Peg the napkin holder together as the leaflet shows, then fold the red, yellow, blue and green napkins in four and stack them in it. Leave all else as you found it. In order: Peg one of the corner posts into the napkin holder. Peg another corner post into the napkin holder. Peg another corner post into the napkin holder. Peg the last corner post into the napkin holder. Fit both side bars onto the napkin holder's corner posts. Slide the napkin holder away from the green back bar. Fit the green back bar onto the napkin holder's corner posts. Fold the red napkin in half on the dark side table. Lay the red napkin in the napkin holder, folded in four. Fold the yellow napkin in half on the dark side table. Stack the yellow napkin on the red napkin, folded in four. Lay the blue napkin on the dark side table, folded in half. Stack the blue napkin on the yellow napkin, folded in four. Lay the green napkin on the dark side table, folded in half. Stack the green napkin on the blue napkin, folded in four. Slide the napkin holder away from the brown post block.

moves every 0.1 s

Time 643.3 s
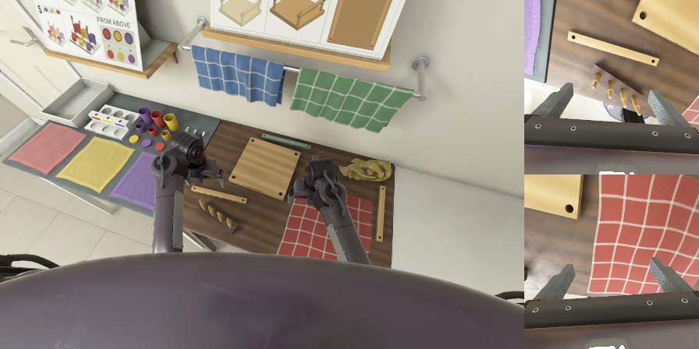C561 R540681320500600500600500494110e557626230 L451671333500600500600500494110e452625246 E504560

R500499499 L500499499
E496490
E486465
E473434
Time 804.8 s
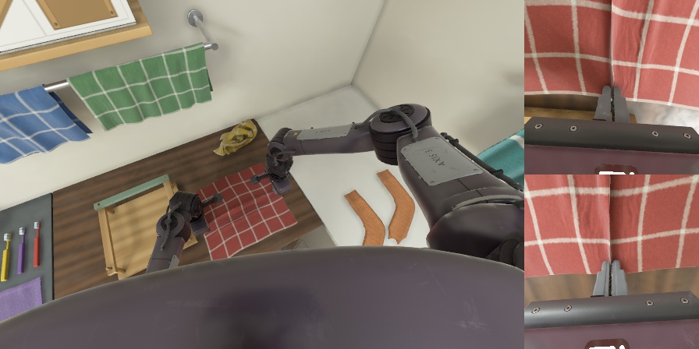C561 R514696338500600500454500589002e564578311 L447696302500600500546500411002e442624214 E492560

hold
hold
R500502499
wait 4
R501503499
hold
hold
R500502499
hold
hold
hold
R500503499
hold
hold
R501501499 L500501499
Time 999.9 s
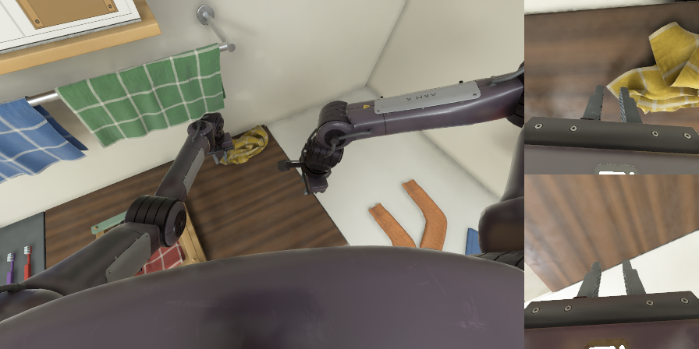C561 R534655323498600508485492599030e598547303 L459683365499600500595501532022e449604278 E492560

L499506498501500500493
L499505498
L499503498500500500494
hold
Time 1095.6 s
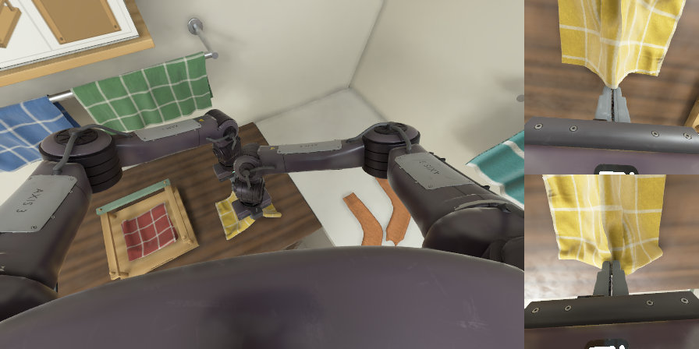C561 R493680307500600499589500547002e562586307 L475680339500600500412500453002e427576294 E492560

hold
hold
hold
hold
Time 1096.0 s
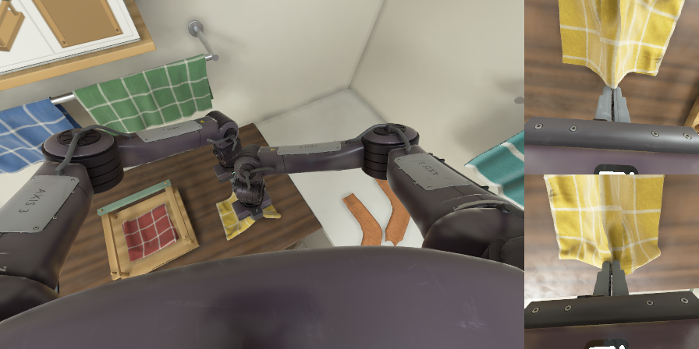C561 R493680307500600499589500546002e562587306 L475681339500600500412500453002e428576294 E492560

R500494499501499500500 L500493499501500500500
R500488499 L499487499
R500481499501499499500e497487507 L499481499501499499500
R500477499e494479511 L499477499501499498500
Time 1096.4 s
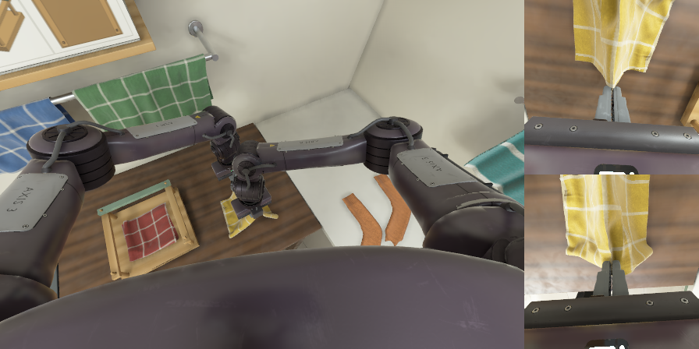C561 R493676307501600501588499548002e562584308 L475676339501600501412501453002e425574294 E492560

R500475500500499498500e493475512 L499475500501499498500
R501475500500499498500e493475510 L499475500
R501475500501499498500e494474509 L499475499501499499500
R501475501501498499500e494474508 L499475499501498499500
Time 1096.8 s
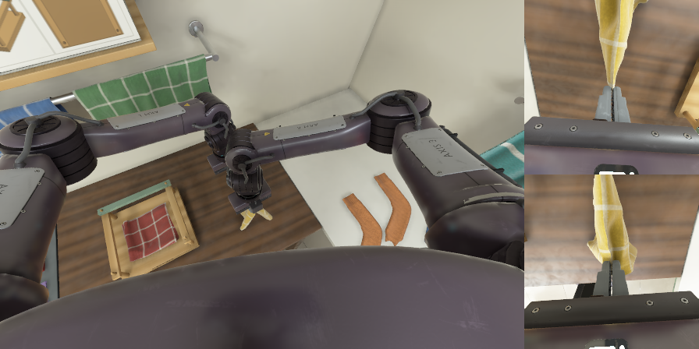C561 R493665307503600502587497549002e560573312 L475665339503600502413504452002e420569294 E492560

R501477502501497498500e494472508 L498476499501497498500
R502478505501496498500e492473506 L497477499502496498500
R502481507503493497500e492473505 L496481499503493498500
R502484508504489497500e491472504 L496485499503489497500
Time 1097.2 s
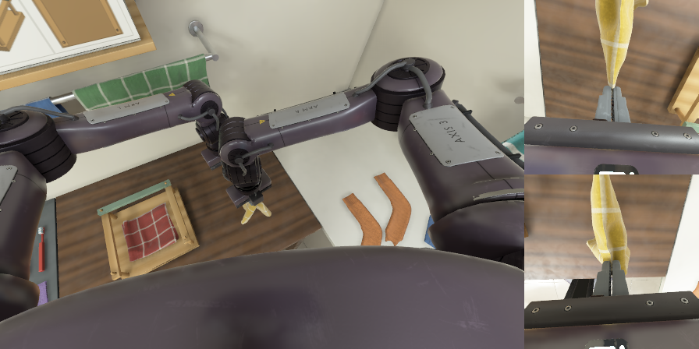C561 R494655310506600506582492557002e557560315 L473655339506600506418509444002e414565292 E492560

R503486509504488497500e489472502 L496486499504488497500
R504486511504488497500e491472502 L495486499504488497500
R504486511504487497500e493476500 L495487499504488497500
R504487511504487497500e494478499 L495487499504487497500
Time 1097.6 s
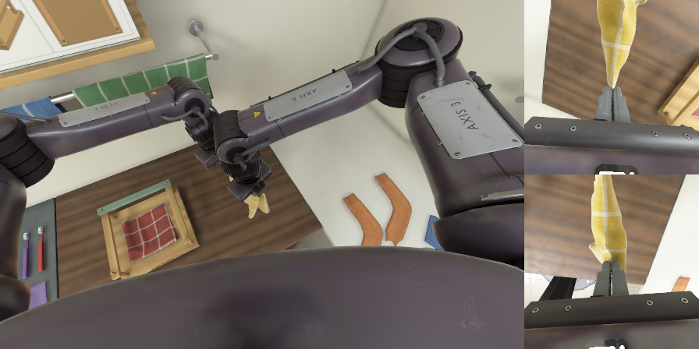C561 R495649315509599513571485569002e554548316 L471649339509599513429515432002e407564289 E492560

R504486512504488497500e493475498 L495485500504487497500
R504486513504488497500 L495486499504487497500
R503486512504487497500 L495487499504488497500
R504486512505487497500 L495487499504488497500
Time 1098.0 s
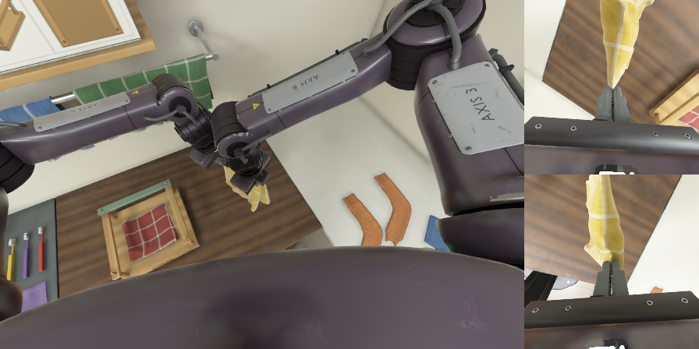C561 R496643321510597521553477581002e552539315 L468643339510597522446524419002e401563286 E492560

R504486512505488497500 L495486500504488497500
R504486512504488497500 L494486499504487497500
R504486512504488497500 L494486499505487498500
R504487511505488497500 L495486499504488498500
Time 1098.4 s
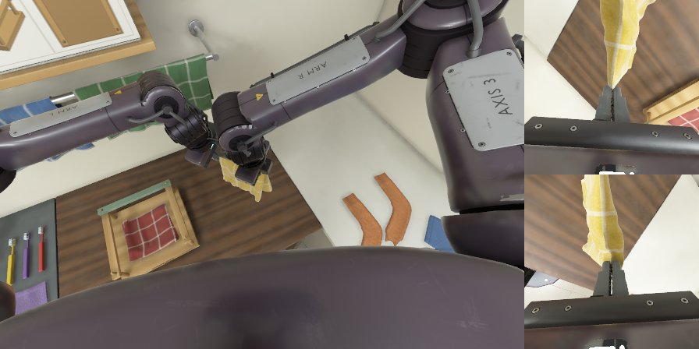C561 R498637327509595530536469588002e553534314 L466637340509595530464531412002e397563282 E492560

R503487511505487497500 L494486500504488497500
R503487511504488497500e503487497 L494487500504488497500
R503489509503491498500 L496490499503491498500
R503493505502494498500 L498493499502494499500
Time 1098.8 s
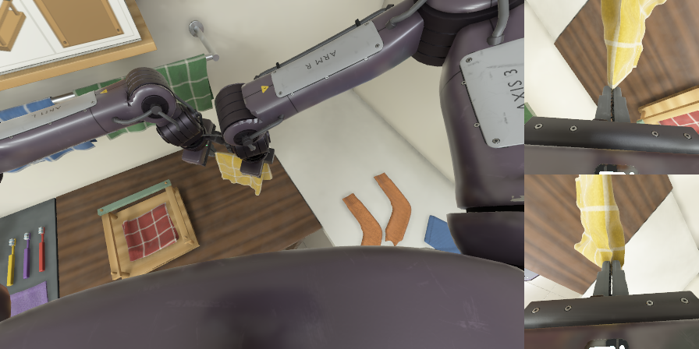C561 R498633331508593536522463591002e555529313 L464633340508593536478537410002e394562280 E492560

R502497502
hold
R501499499500500500500
hold
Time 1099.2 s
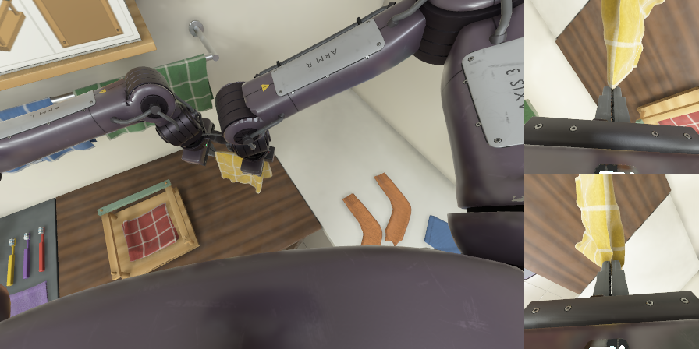C561 R499632332508593537519463591002e555529313 L463632340508593536480537409002e394562280 E492560

hold
B500500502
B500501510
B501501522
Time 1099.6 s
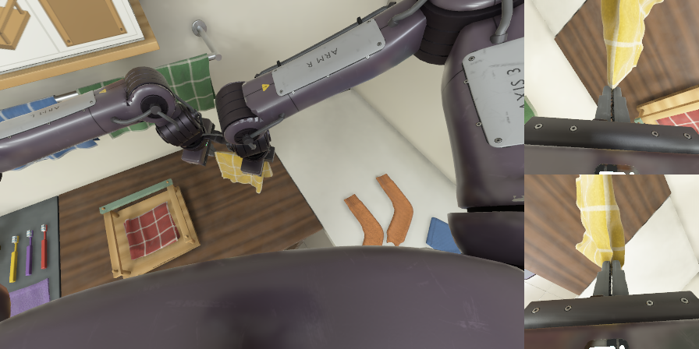C561 R498632332507593537519463591002e555529313 L463632340507593536480537409002e393562280 E492560

B501502535
B501502546
B502503555
B502503563
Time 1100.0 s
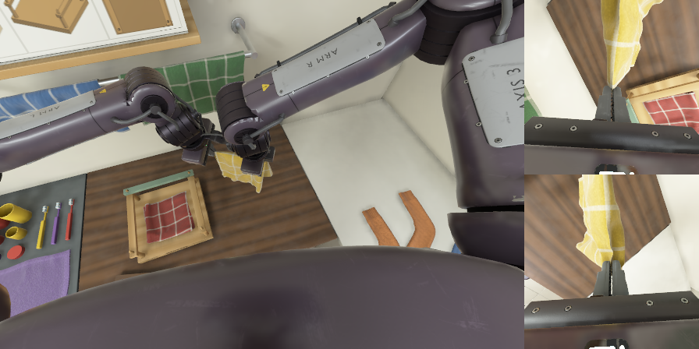C561 R498632332508593537519463591002e557529311 L463632340507593536480537409002e395562282 E492560

B502504569
B502504574
B502504575
B502504575
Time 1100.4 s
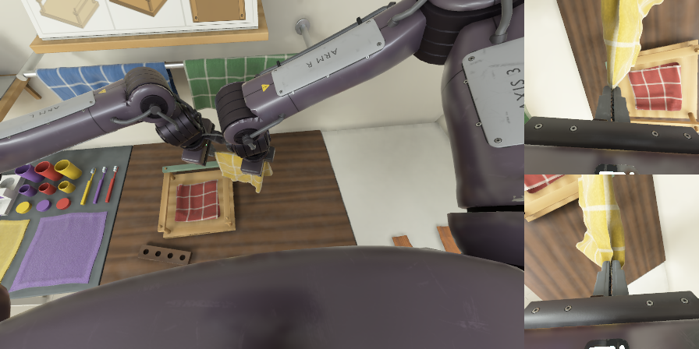C561 R499632332508593536519463591002e555529313 L463632340508593536480537409002e394562280 E492560

B502504573
B502504569
B501504563
B501503555
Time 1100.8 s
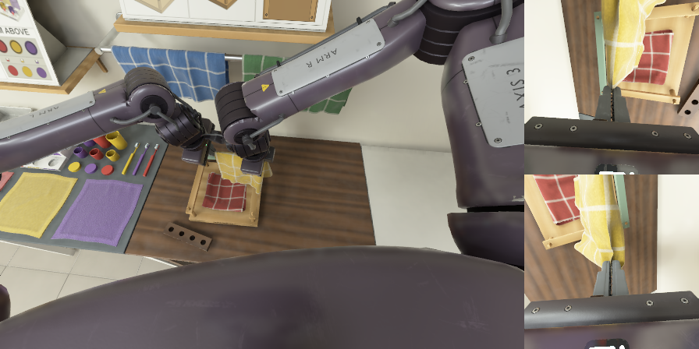C561 R499632332508593537519463591002e555529313 L463632340508593536480537409002e394562280 E492560

B501502545
B501501534
B501501522
B501501510
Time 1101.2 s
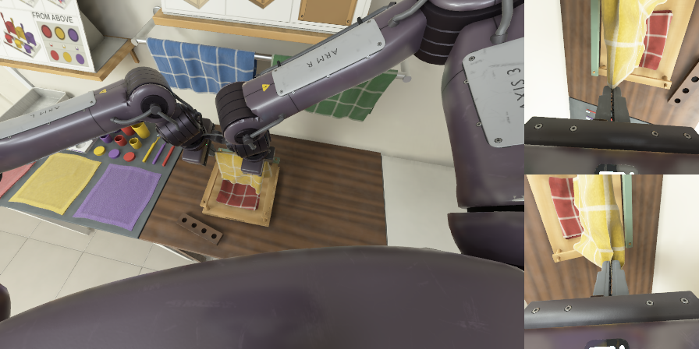C561 R499632332508593537519463591002e556529313 L464632340508593536480537409002e394562280 E492560

hold
hold
hold
hold
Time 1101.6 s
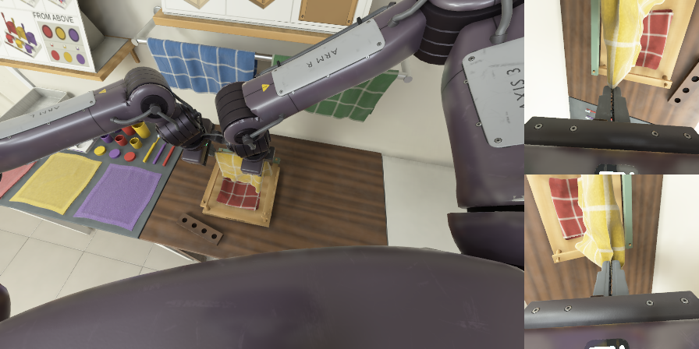C561 R499632332508593537519463591002e555529313 L463632340508593536480537409002e394562280 E492560

hold
hold
hold
L501499499
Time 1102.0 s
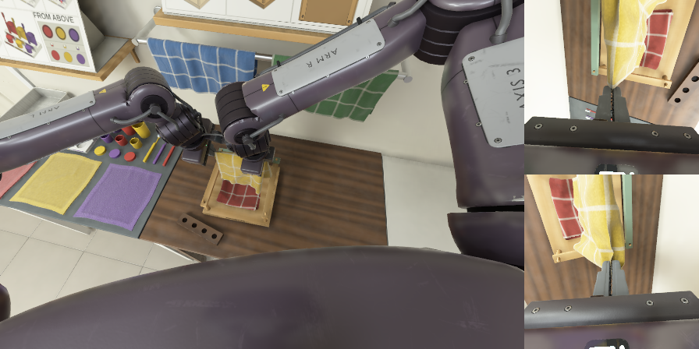C561 R499632332508593537519463591002e555529313 L463632340508593536480537409002e394562280 E492560

hold
hold
hold
hold
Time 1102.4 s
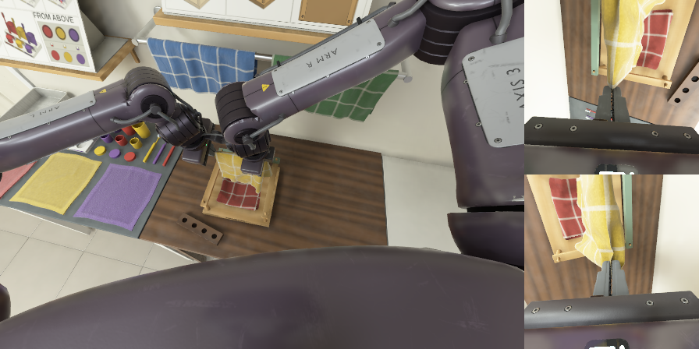C561 R499632332508593537519463591002e555529313 L463632340507593536480537409002e394562280 E492560

hold
hold
hold
R500502503 L500502503
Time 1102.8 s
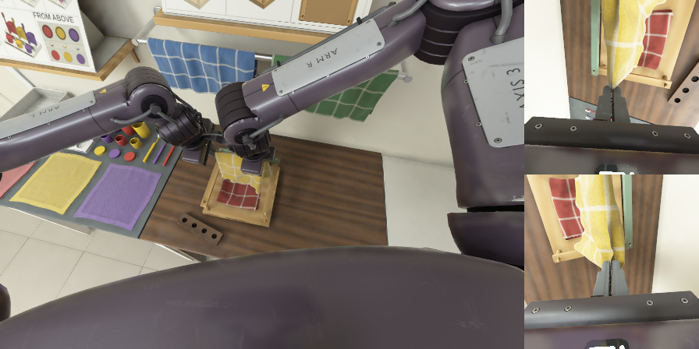C561 R499632332508593537519463591002e555529313 L463632340508593536480537409002e394562280 E492560

R499506508 L499506508
R499510514 L497510513
R498513517 L497512517
R498513518 L497513518
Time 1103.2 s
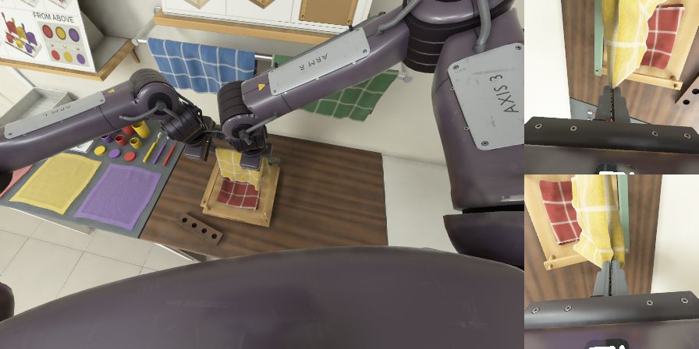C561 R497637339508593536519463591002e554532314 L462637347507593536480537409002e395563281 E492560

R499514518 L497513517501499500500
R501514516 L500514516
R503515514 L502514515
R505515514 L503514514
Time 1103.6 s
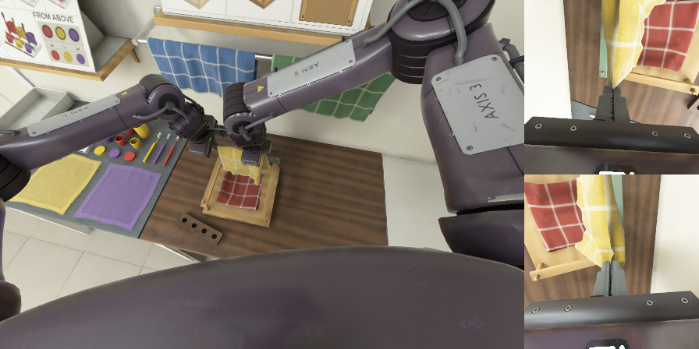C561 R497644347508593536519463591002e553537315 L462644354508593537481537409002e399566283 E492560

R505515515 L504515514500500500500
R505513515e496508501 L504514514
R505512514 L504511515
R505509515e501513502 L504508515
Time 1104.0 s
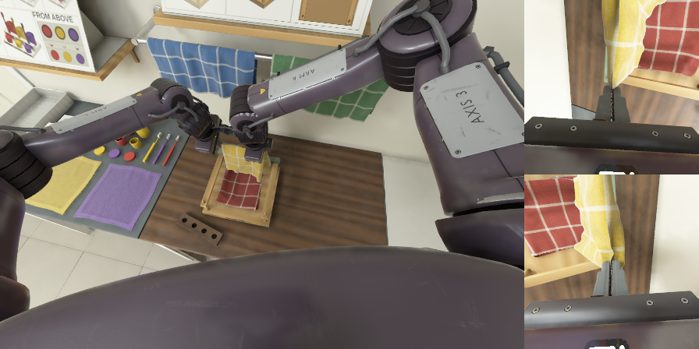C561 R499650353508593536519463591002e552540315 L464650361508593536481537409002e404569286 E492560

R505506515e505516502 L504506514
R506506515 L504506514
R506506514 L504506514
R505507512 L504506512
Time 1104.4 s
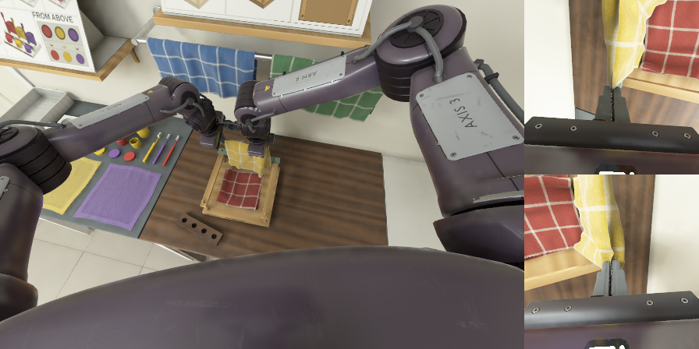C561 R500653360508593536519463591002e553545316 L465653368508593536481537409002e409570289 E492560

R504508508501500500500 L503508508501499501500
R503509503501499501500 L502509503501499502500
R502509499 L501509499
R502508495 L501508495
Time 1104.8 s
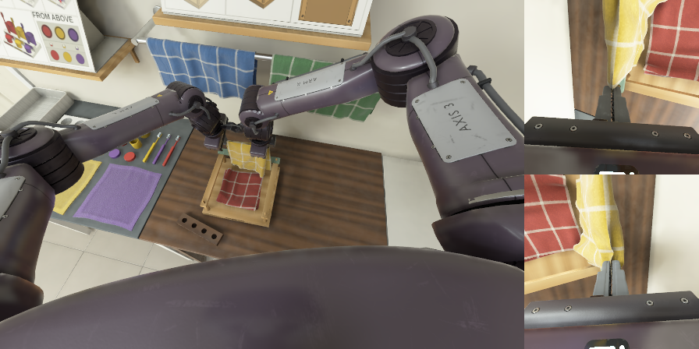C561 R501657362506593537519462591002e554548316 L466657369506593537481538409002e413572290 E492560

R501507492 L499507492500499501500
R500506489 L498506489501499502500
R500506488501500500500 L499506488
R500507486 L499506487501500501500
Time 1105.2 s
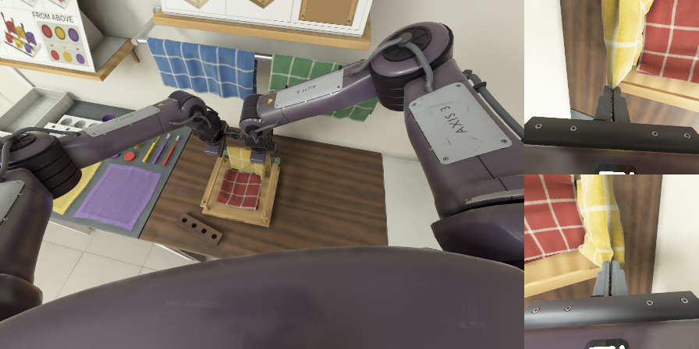C561 R501660357506592538519462590002e554550316 L466660365504592538481538410002e411573289 E492560

R499507486502500500500 L498506486502500501500
R499506485 L498507485e493502495
R499506485502500501500 L498507485502499500500e494501496
R499508486 L497507486502499500500
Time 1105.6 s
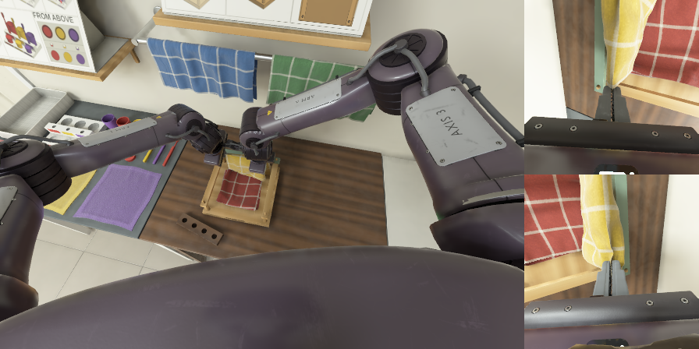C561 R500664352505591540519459589002e554552316 L465664359503591541481541411002e407574286 E492560

R499509486502499500500e502516499 L498508486502499501500
R498509485502499500500 L497509486502499501500
R499510485502500500500 L498510486502500501500
R498510486502500500500 L498510486503500501500
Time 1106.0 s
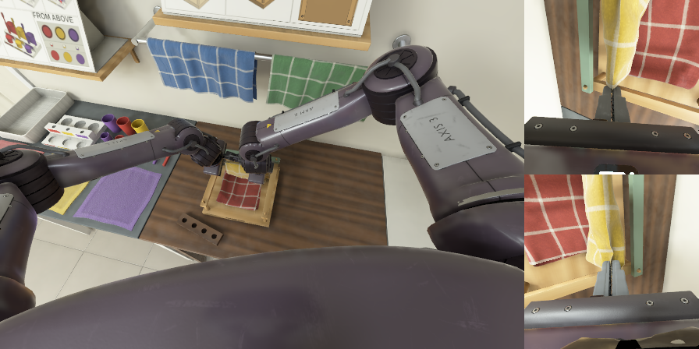C561 R499668346504590543519457588002e554557316 L464668353502590543481543412002e404576283 E492560

R498510486503500499500 L497510486
R498510486 L497510486502499500500
R498510486502500500500 L497510486503499500500
R499510486502500500500 L498510486503499501500
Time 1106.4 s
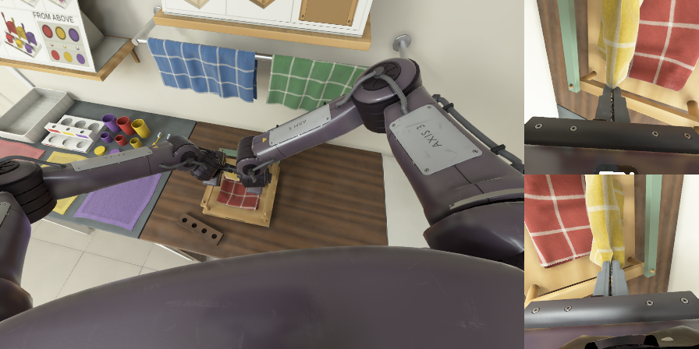C561 R498673340505589546518454587002e552561315 L463673348502588547482546413002e401579280 E492560

R499510486503500500500 L498510486502500501500
R499510486503499500500e497514497 L498511486502500500500
R498511486502499500500e501519496 L498511486503499500500
R498511487502500500500 L497511487
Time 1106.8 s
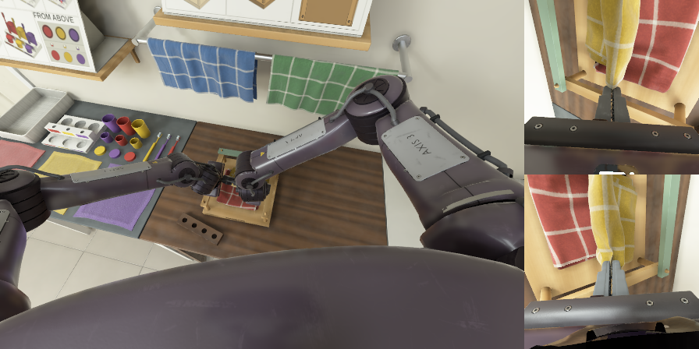C561 R497678334504587549518451585002e551567314 L462678342501587550482549415002e399580277 E492560

R499511487503500500500 L498511487502500500500
R499511487 L498510487503500500500
R499511486502500500500 L498510487503500500500
R498510486502500500500 L497510487502500500500
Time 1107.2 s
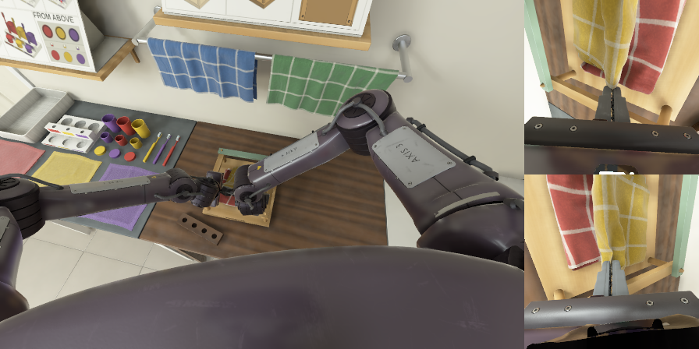C561 R496683329504585552518448584002e548573312 L460683337501585553482552416002e397582275 E492560

R499510488502500500500 L498510487502500500500
R499509489 L498509489
R499508489501500500500 L498509490501499501500
R499508489 L498509490
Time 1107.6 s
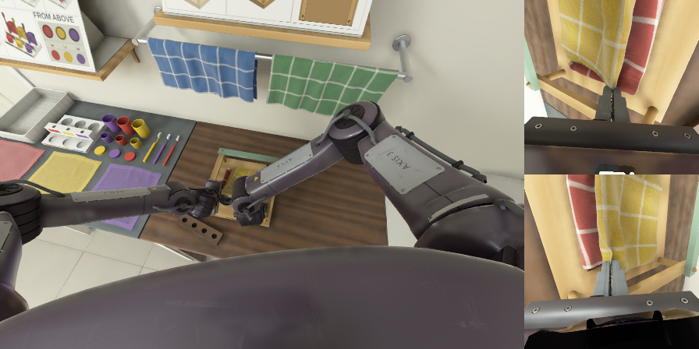C561 R495687325504584554518447583002e546578311 L459688332500584554482553417002e397584273 E492560

R499509490501500499500 L499508489501500500500
R499509490e500513494 L498508490
R500508490e503513494 L498508490501500500500
R501506492e501508496 L499506493
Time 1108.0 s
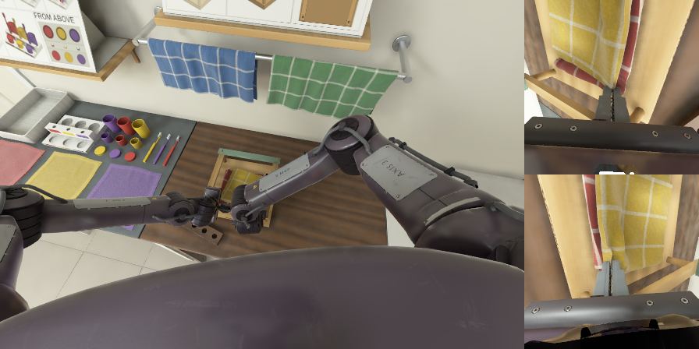C561 R494692321505584554517446582002e545583308 L459692328501584555482554418002e396585272 E492560

R500504495e499504498 L500503495
L500501497
hold
hold
R502498498501500500522 L501498499500500500522
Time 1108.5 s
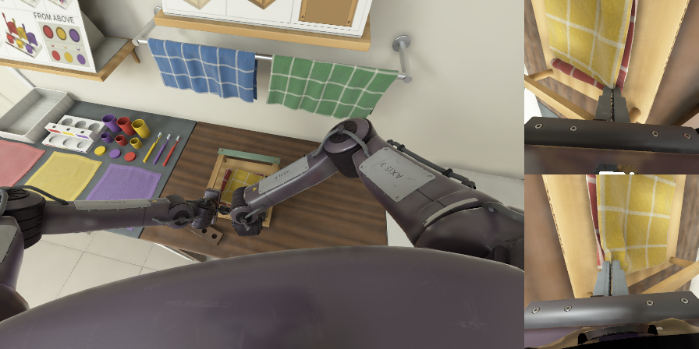C561 R494693320505584554517446582002e545584307 L458692327501583555483554418002e396585272 E492560

R502496498 L501497499
R501497499500500500500 L501497500
R501498500 L500497500
hold
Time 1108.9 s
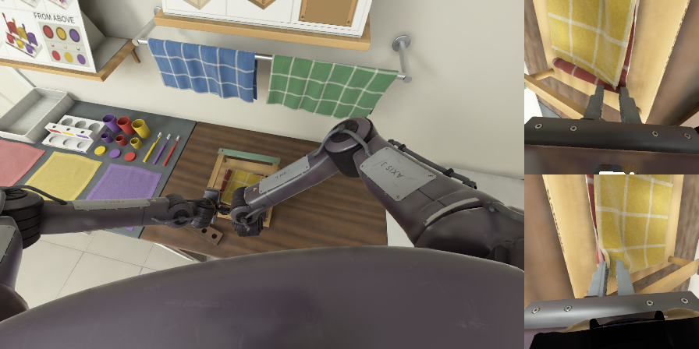C561 R494692320505584555517445582019e545584308 L458692327501584555483554418024e396585272 E492560

L501499498
R500498494 L500499494
R499498489 L499498490
R498496487 L499496487
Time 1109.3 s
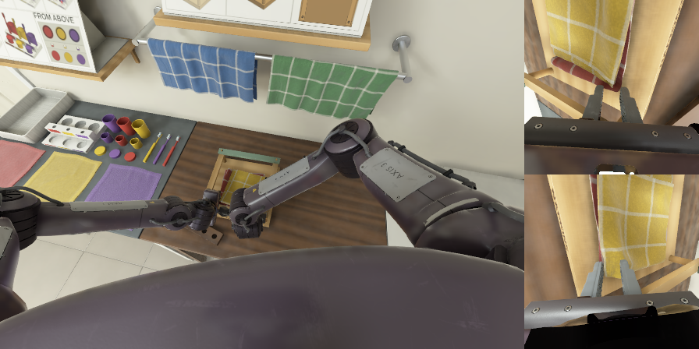C561 R494691318505584555517445582024e545585307 L458691325501584555483554418024e395584271 E492560

R497493486 L499493487e495495499
R498486488 L499486488e492491498
R499479491 L499479490
R500473494e503494504 L500473494
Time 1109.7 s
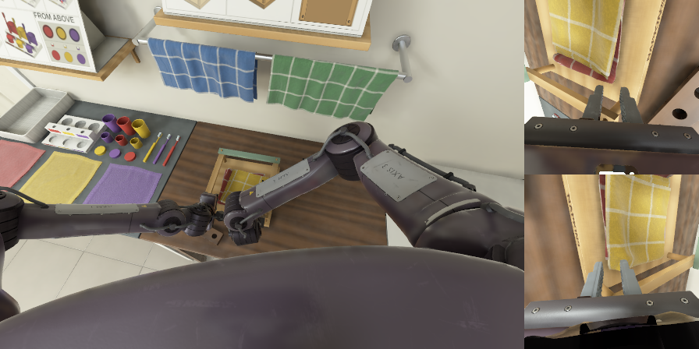C561 R492685313504584555517446582024e546586307 L457685320501584555483554418024e391581269 E492560

R501468497e503492505 L501468498
R501466501e501487507 L501466500
R501467502e495478510 L501467502
R501473502e490474510 L501474502
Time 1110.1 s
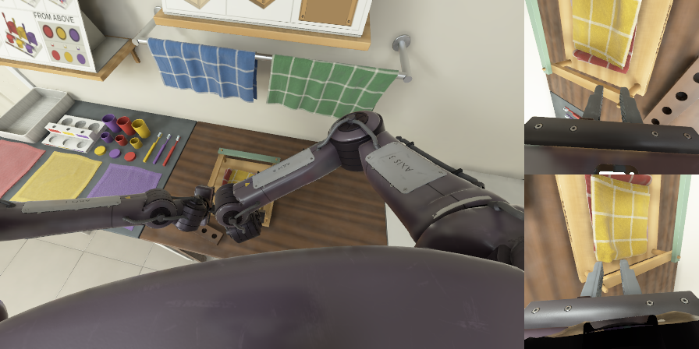C561 R492671313504584555517446582024e546580310 L457671320501583555483554418024e386576266 E492560

R502482501e491478507 L501481502
R502491500e495487504 L501490501
hold
hold
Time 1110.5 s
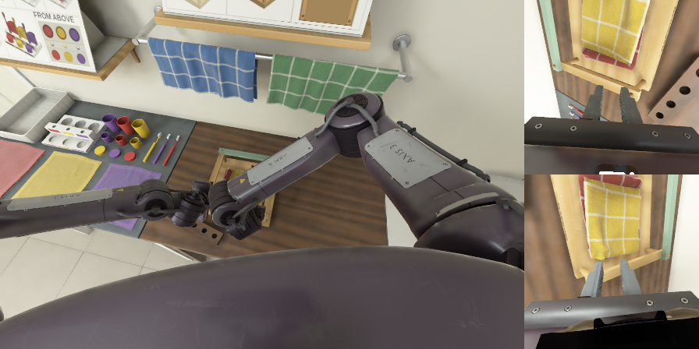C561 R493666314504584555517445582024e543573312 L457666321501583555483554418024e385574265 E492560

R501499499
hold
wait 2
L502500499
hold
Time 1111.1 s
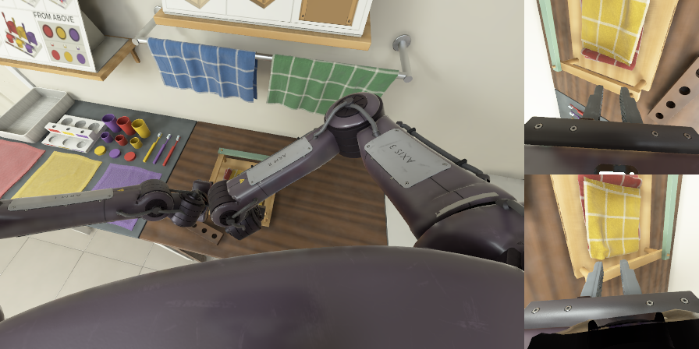C561 R493666314505584555517445582024e543574312 L457666321501584555483554418024e385574265 E492560

hold
hold
B500502498
B501510492
B502520484
